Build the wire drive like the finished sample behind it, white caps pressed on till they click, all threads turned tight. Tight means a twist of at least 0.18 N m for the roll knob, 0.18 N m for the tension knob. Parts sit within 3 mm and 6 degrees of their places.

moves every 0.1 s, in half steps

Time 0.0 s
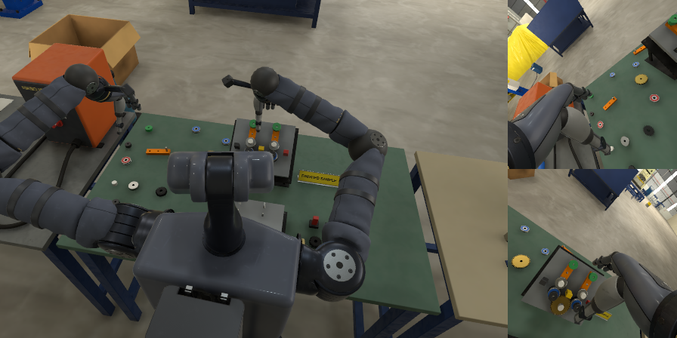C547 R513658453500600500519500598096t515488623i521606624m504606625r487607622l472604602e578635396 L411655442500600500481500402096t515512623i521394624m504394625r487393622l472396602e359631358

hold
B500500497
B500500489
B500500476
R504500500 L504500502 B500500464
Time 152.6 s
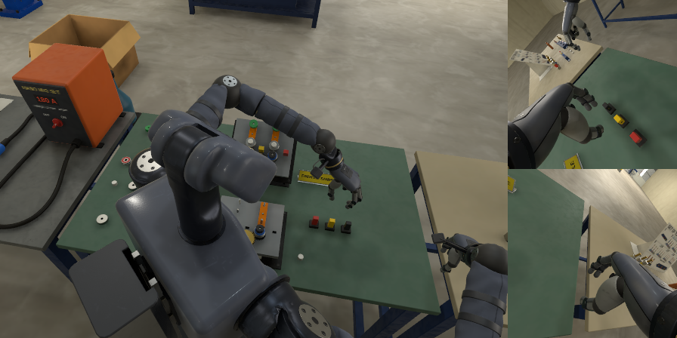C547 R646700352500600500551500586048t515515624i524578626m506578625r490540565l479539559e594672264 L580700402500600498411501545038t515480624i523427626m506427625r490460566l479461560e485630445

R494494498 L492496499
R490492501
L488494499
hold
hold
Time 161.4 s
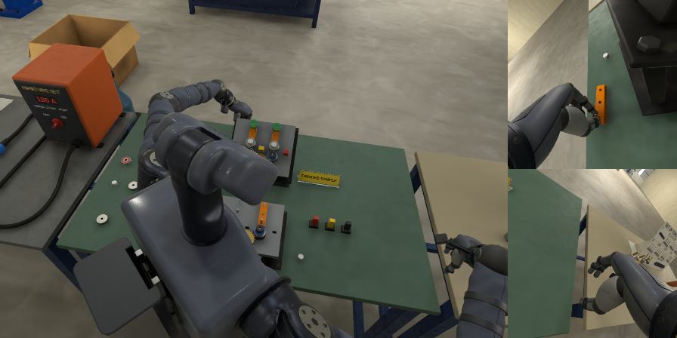C547 R645700352500600500552500586048t515515624i524578626m506578625r490540565l479539559e596673265 L497725518500600500402500482000t515464624i517446626m506456569r490460561l479460556e436651453

Lm500500497l500500498
L492498499t501493498m500500497r500499498l500500498
L478496498m500499498l500499499
L462494497
L446494496r499498499l500499499
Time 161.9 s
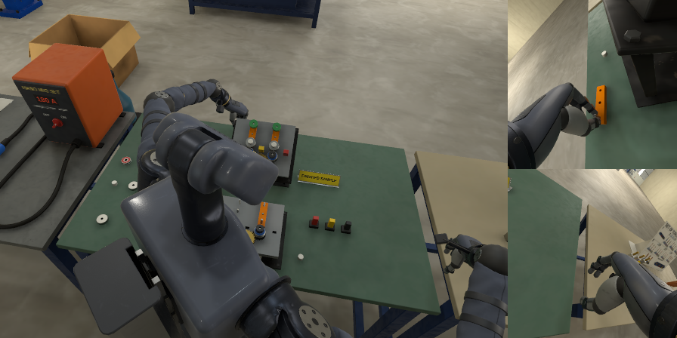C547 R646700352500600500552500586048t515515624i524578626m506578625r490540565l479539559e596673265 L491724518500600500402500482000t515464624i516446626m506456565r491459558l479460553e433651452

L437496494500492500500
L437498492500478500500
L443500490500468500500
L451500487500464500500
L457500483500462500500
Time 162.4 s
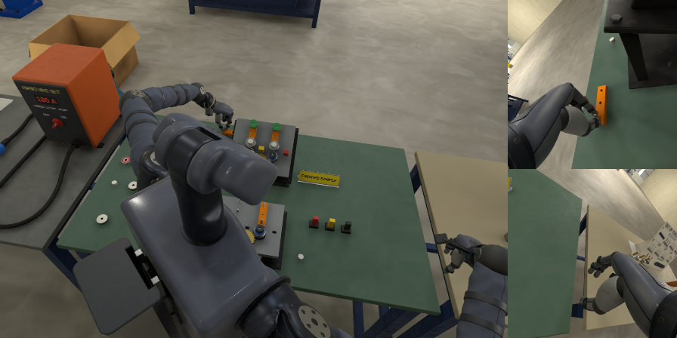C547 R645700352500600500552500586048t515515624i524578626m506578625r490540565l479539559e596673265 L476724515500600500409500459000t515464624i516446626m506455565r490458558l478459552e417646447

L460498477500462500500t501492497i502508497
L464498473500464500500
L468500468500464500500t501491497i502510497m500500499
L471500464498462500500t501489497i501511496r500499499l500499499
L475500462498462500500t501488496i501513495m500500498
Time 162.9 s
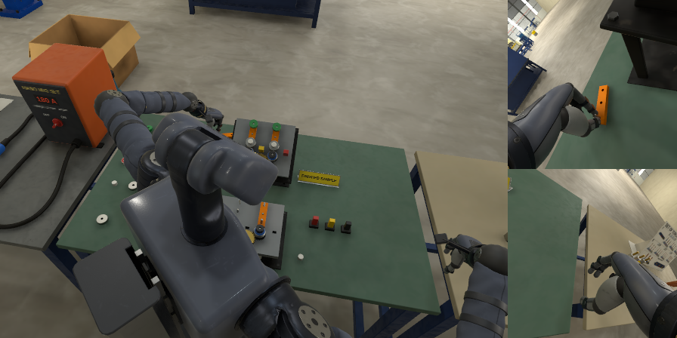C547 R645700352500600500552500586048t515515624i524578626m506578625r490540565l479539559e596673265 L467724507499600500428499431000t515464624i516447626m506455564r490457557l478458552e403642439

L479500459500462500500t502486496i502513495r500499498
L481500459500462500500t502484495i503514495r500500499
L483500457500462500500
Re500500502 L485498457500462500500t502485495i502515494e474498478
L485500457500462500500t502486495
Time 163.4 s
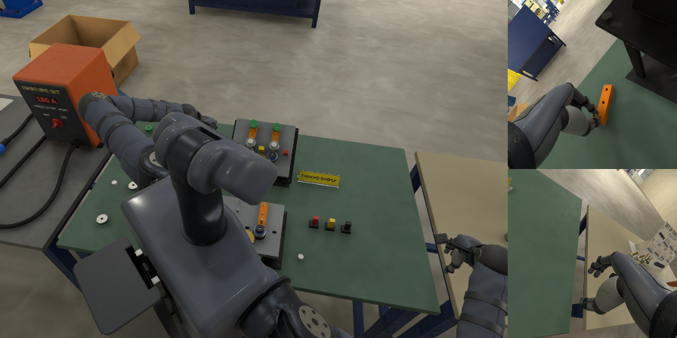C547 R645700352500600500552500586048t515515624i524578626m506578625r490540565l479539559e596673265 L463724497499600500453500412000t515463624i519446626m506455563r490457556l478458551e395639432

L485500459500462500500
L485502457498464500500
L485500457500468500500
L487502459500478500500
L490504469
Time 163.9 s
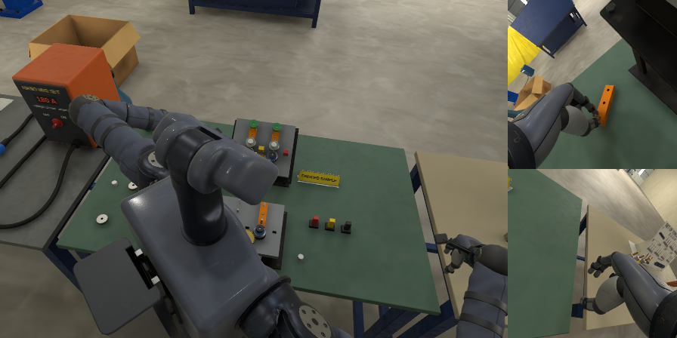C547 R645700352500600500552500586048t515515624i524578626m506578625r490540565l479539559e596673265 L459724485500600500481500402000t514463624i518447626m506455563r490457556l478458551e391638428

L493506480498496500500
L497504490t504486495
hold
hold
hold
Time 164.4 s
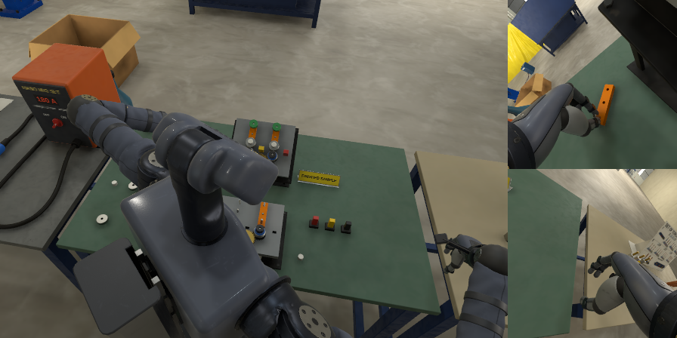C547 R645700352500600500552500586048t515515624i524578626m506578625r490540565l479539559e596673265 L458725483500600500482500402000t515464624i518447626m506455563r490457556l478458551e390638427

Lt502492498i500507498
Lt499500500i500500501
Lt500502500i500499500
Lt500503500i500498500
Lt501503500i500495500
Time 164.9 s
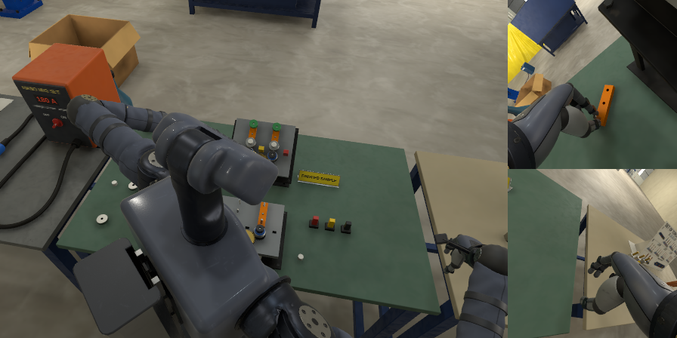C547 R645700352500600500552500586048t515515624i524578626m506578625r490540565l479539559e596673265 L458725483500600500482500402001t514468625i518447626m506455563r490457556l478458551e390638427

Lt501506499i499487500m500501503r500501502l500501501
Lt501512500i498481498m500500506r500500504l501503503
Lt500508500i497486498m500501507r500501504l500501503
Lt500503500i498494499m500500506l501501505
Lt500499500m500500505r500503504
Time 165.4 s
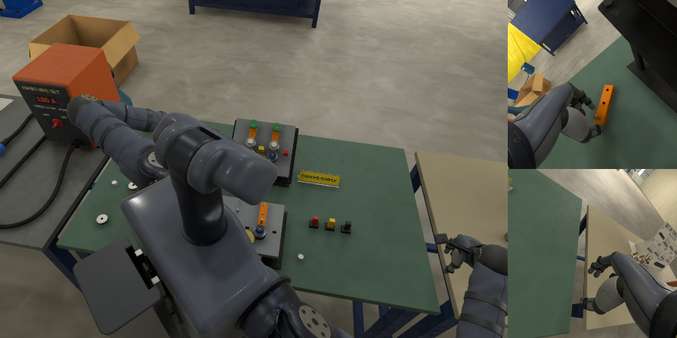C547 R645700352500600500552500586048t515515624i524578626m506578625r490540565l479539559e596673265 L458725483500600500482500402019t515477624i515430625m506457571r490458561l478460556e390638427

L500494500m500500502r500502504l501501504
L498484500m500500502r500501504l500500502
L498476500l500500502
L500470500
L500476500
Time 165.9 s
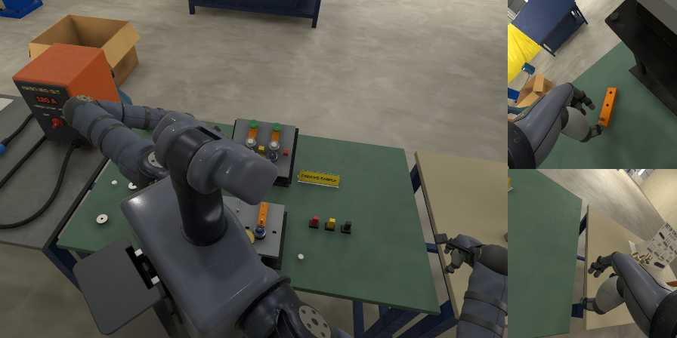C547 R645700352500600500552500586048t515515624i524578626m506578625r490540565l479539559e596673265 L458720483500600500482500402018t515476624i515430625m507457574r490460565l479461560e389637425

L500488500r500500501
hold
L500500500
hold
Lt500501500i500499500m500500501
Lt500508501i501491502m499500509
Lt500521502i501478502m498487534
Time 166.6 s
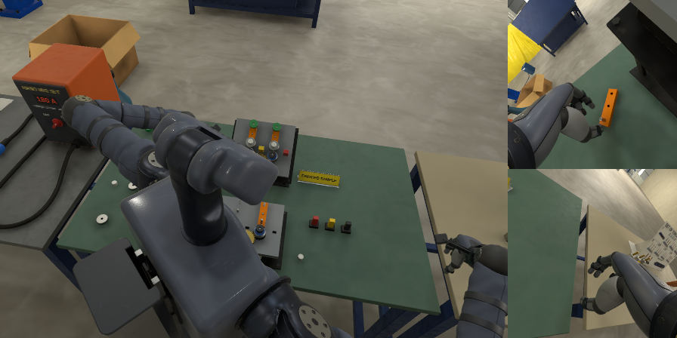C547 R645700352500600500552500586048t515515624i524578626m506578625r490540565l479539559e596673265 L458719483500600500482500402021t515478625i516427626m506457576r490460566l479461560e388637424

Lt500527500i504471499m497459547
Lt500527497i506476497m499446538
Li507486497m502456515
Lm503474502
Lm502488499
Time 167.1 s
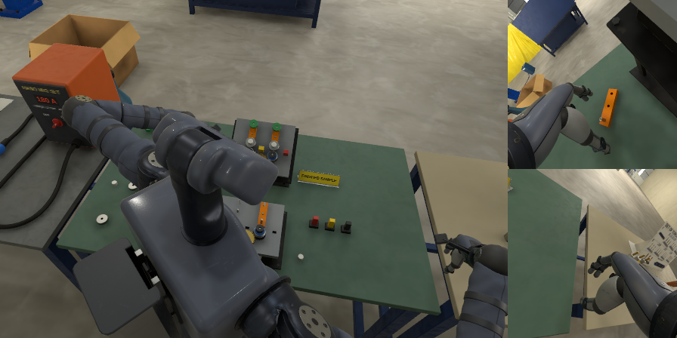C547 R645700352500600500552500586048t515515624i524578626m506578625r490540565l479539559e596673265 L458719483500600500482500402096t515511623i523395624m506400625r490460566l479461560e388637424

Lm500494500
Lm500498500
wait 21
L502498500502502500500t500498501i500501501m500501500
L508494505502508500500t500486501i500513501m500510500
L515492509500516500500t500484501i500516501m500512500
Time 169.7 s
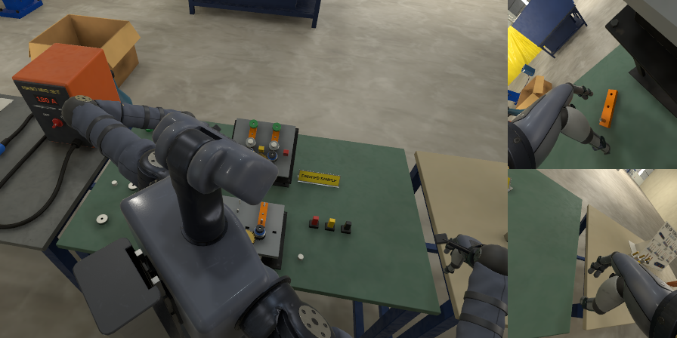C547 R645700352500600500552500586048t515515624i524578626m506578625r490540565l479539559e596673265 L459719483500600500480500402096t515509624i524399625m506397625r490460566l479461560e388637425

L513494509500526500500t500488501i500512500m500512500
L508496505500534500500i500511500m500512500
L504498504500536500500i500512500m500512500
L504498502500538500500t500499498i500512500m500512500
L504500502500538500500t500494499i500506500m500512500e498498496
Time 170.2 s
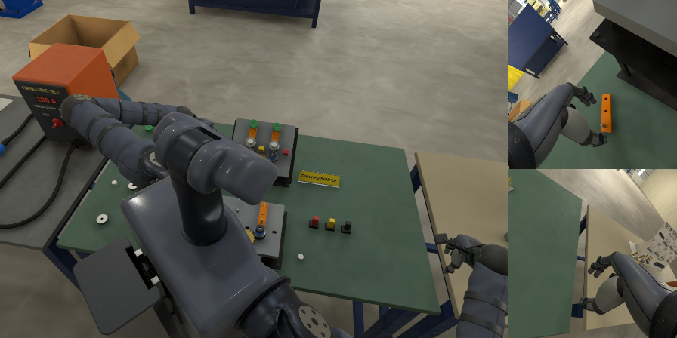C547 R645700352500600500552500586048t515515624i524578626m506578625r490540565l479539559e596673265 L461718485500600500455500411064t515496625i524419625m506416625r490460566l479461560e388635424

L504500502500538500500t500491499i500505500m500505500
L504500504500538498500t500490500i500504500m500505500
L502498504500538498500t500489500m500503500
L504500502500538500500t500497500i500503500m500504500r500500499l500500499
L504500502502538500500t500499500i500501500m500501500r500499500l501500500
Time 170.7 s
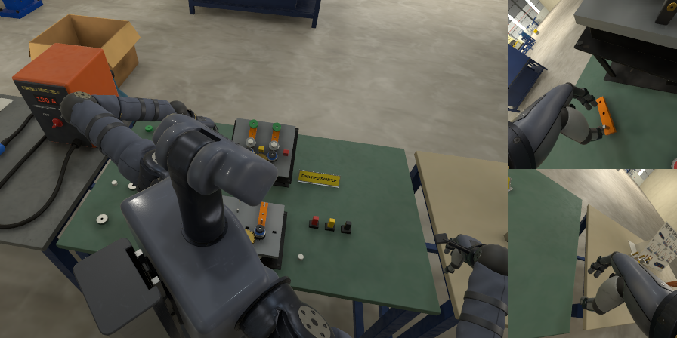C547 R645699352500600500552500586048t515515624i524578626m506578625r490540565l479539559e596674265 L462718486500600500425500434040t515482624i524427625m506426625r490460566l479461560e389634425

L504500502500540500500t500498500i500501500m500501500
L502500502500540500500t501492499i500503499m500503499r500500499l500500499
L504500502500538500500t500498500i500499500m500501500r500501500l500501500
L504500502500538500500t500499500m500499500
L504500502500538500500r500500501l500500501
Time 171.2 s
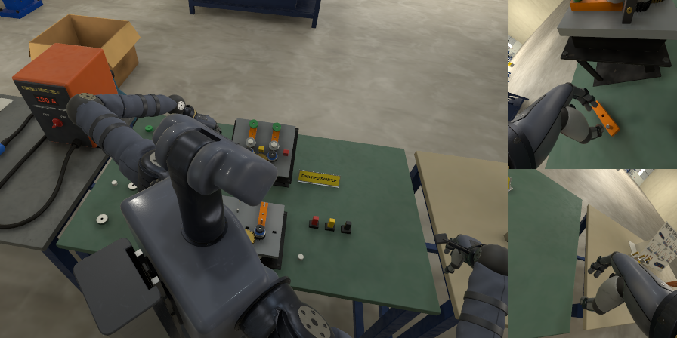C547 R645700352500600500552500586048t515515624i524578626m506578625r490540565l479539559e596674265 L463718486500600500406500465036t515479624i524428625m506428625r490460566l479461560e391637427

L504500502500538500500
L504500502500538500500
L502500502500540500500
L502502502500540500500
L504502502500538500500
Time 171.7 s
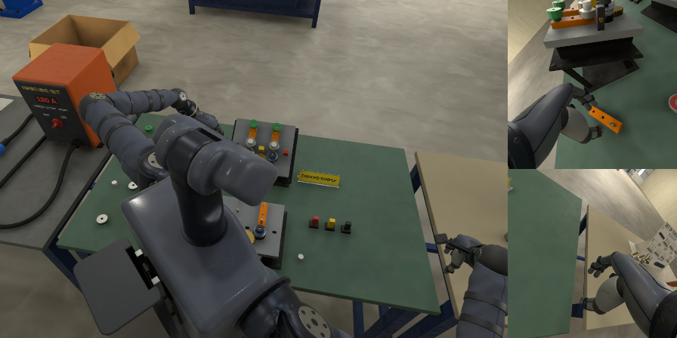C547 R645700352500600500552500586048t515515624i524578626m506578625r490540565l479539559e596674265 L464718487500600500400500496037t515479624i524427625m506427625r490460566l479461560e396640432

L504502502500538502500
L504502502502538502500
L504502502500538500500
L502502502500536500500
L502502502500536500500
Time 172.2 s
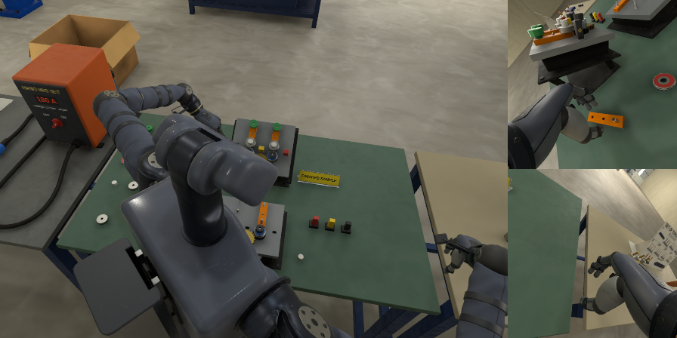C547 R645700352500600500552500586048t515515624i524578626m506578625r490540565l479539559e596674265 L465718487500600500406500534037t515479624i524427625m506427625r490460566l479461560e403642439

L502502502500538500500
L502504502500538500500e536502525
L502504502500538502500
L500504500500538502500
L500508500500538502500
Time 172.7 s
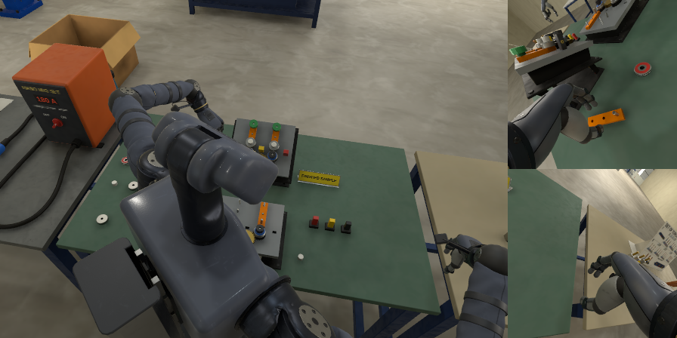C547 R645700352500600500552500586048t515515624i524578626m506578625r490540565l479539559e596673265 L466719488500600500424500565037t515479624i524427625m506427625r490460566l479461560e412643444

L500510500500536500500
L500512500500534500500
L500508500500522500500
hold
hold
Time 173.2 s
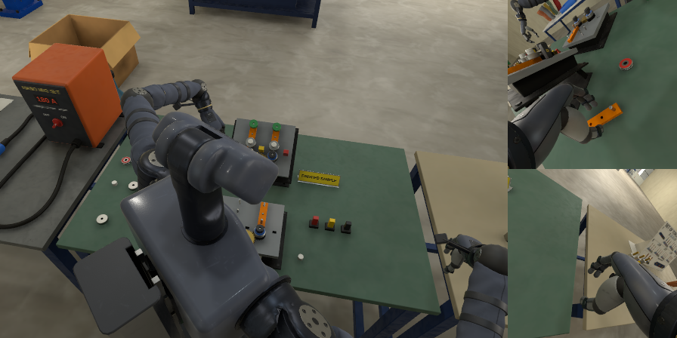C547 R645700352500600500552500586048t515515624i524578626m506578625r490540565l479539559e596673265 L466721488500600500441500581037t515479624i524427625m506427625r490460566l479461560e418645447

L500512498500498502500e506498506
L500524498500496502500e508502505
L502528500e510504505
L500528498
L500522498
